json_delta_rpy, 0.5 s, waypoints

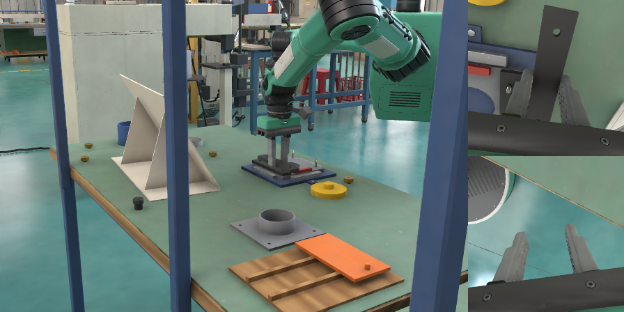R 443 -138 922, 1 0 -100, 99 -12 1, 42. L 365 345 857, 0 0 -100, 70 72 0, 29. Base. Camera 139 1688 1262, 24 -93 -28, -97 -25 1

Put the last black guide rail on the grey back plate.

{"right": {"position": {"x": 0.6, "y": -1.4, "z": -0.4}, "rotation": {"roll": 0.1, "pitch": 0.1, "yaw": 0.0}}, "left": {"position": {"x": 14.0, "y": -49.9, "z": -4.0}, "rotation": {"roll": -0.5, "pitch": 0.4, "yaw": -0.1}, "grip": 0.00}, "base": {"forward": 0.1, "left": 0.0, "turn_left": 0.0}}
